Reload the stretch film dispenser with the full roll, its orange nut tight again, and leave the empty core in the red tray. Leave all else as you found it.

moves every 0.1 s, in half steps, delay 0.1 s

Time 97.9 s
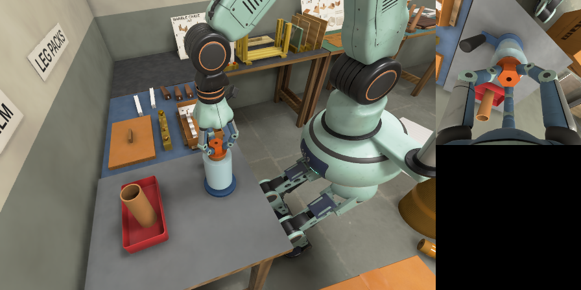C545 R491595350500600500531500405027t500479646i520511646m482511646e557480370

R501510498498602499500
R501512496500602500500
R501514496500602500500
R501514496498602499500
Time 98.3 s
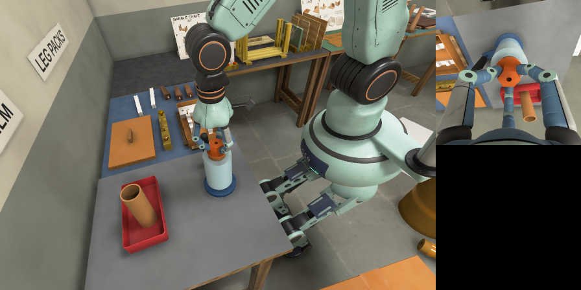C545 R491596350500600500456500410027t500479646i520511646m482511646e557480370

R501514498498602499500
R499514496498604499500
R499514496500602500500
R499514496500594500500
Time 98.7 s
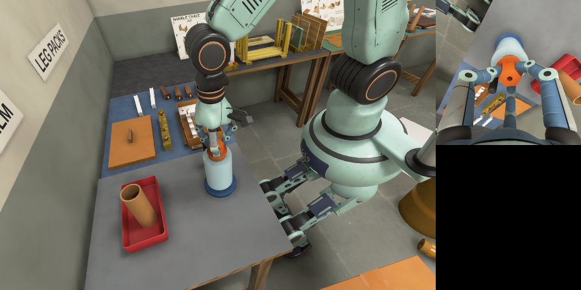C545 R491596350500600500406500465027t500480645i525506646m488515644e557480370

R499512496500580500500t500531482i455486471m525473475
R499512497500564500500i453489471
R498512499502546501500t500530482m520471477
R498512499502530501500i451492470
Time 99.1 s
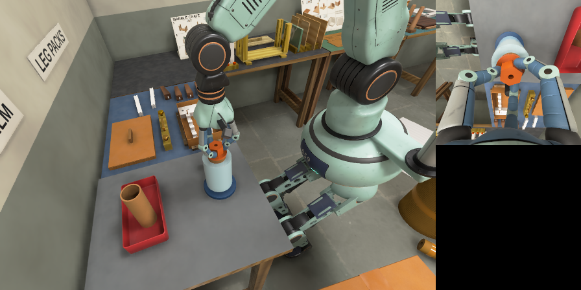C545 R491596350501600499403501523029t500480645i529502645m494517643e557480370

R496512499502520501500m518470477
R496512501502512501500i450493470m518469477
hold
Rt501530482i449494470m518468477
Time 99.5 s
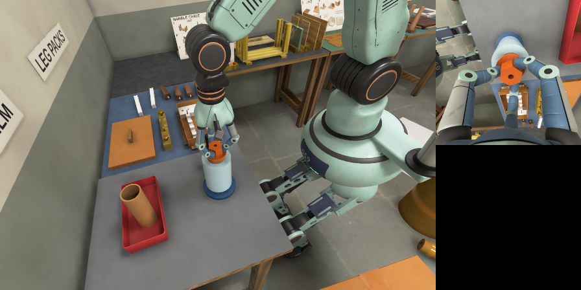C545 R491596349501600499407501537029t500480645i530502645m495517643e557480370

hold
R497512501502504501500t501530482i449495470m517467477
R497514501502508501500
R497518501504514501500t501530482i448496469m517466477
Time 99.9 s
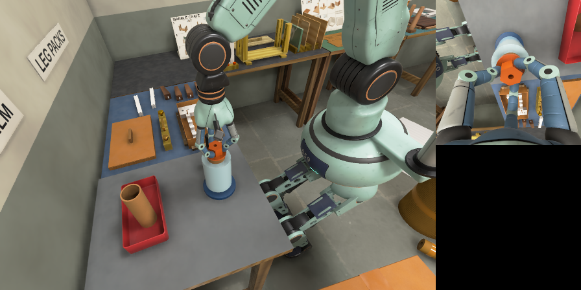C545 R491596349500600499407501538028t500480645i529502645m494517643e557480370

R499518502504526501500i453487471m523474475
R499518502503532499500
R497516501503526499500
R496516501503516499500
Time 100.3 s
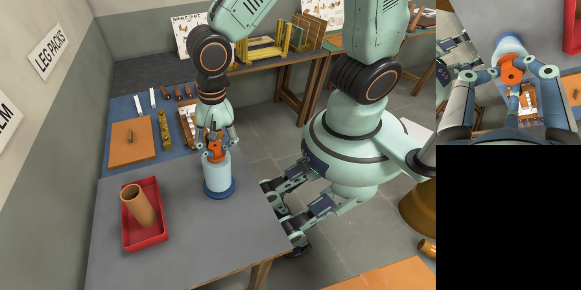C545 R491596350500600499415501552029t500481644i531500645m497518642e557480370

R496516501
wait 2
R496514501t500516493i472492489m512486490
R496510501504500501500t500501500i499500500m501500500
R496508501504498501500t500498500i501501500m498501500
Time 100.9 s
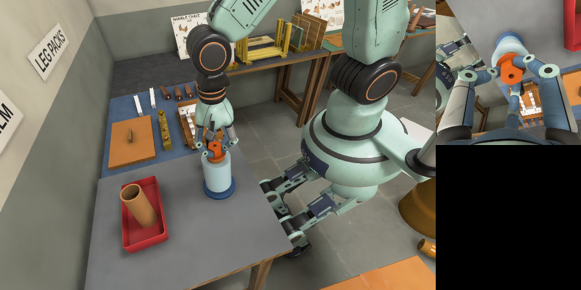C545 R492596350500600498417501556030t500481644i532499645m498518642e557480370

R496506499504496501500t500496500i502502500m496502500
R496504499502494501500t500492500i503506500m485505501
R496498499502492501500t500490501i501512501m479501504
R498496499500490500500t500490501i498510501m483499504
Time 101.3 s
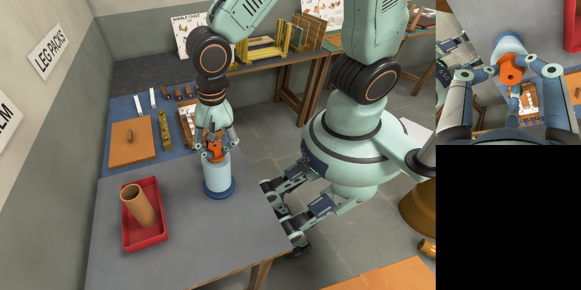C545 R491597350500600500415500552040t500474645i535502645m490522642e557480370

R499498497500486500500t500496501i494508501m489496503
R499498497500478500500t500500501i493506501m494496502
R498496495500470500500m496496501
R498496495500466500500
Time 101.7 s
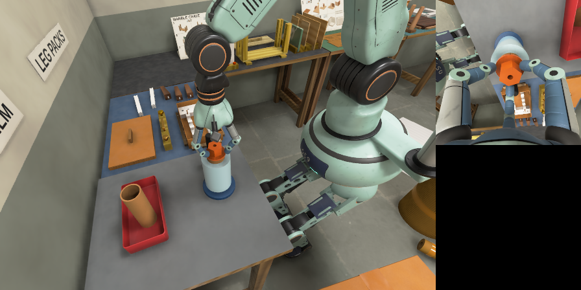C545 R491596349500600500408500540047t500468646i529514647m475517647e557480370

R498496495501466498500
R499498496501468498500i499501500
R499498496500474500500
R499498497500482500500
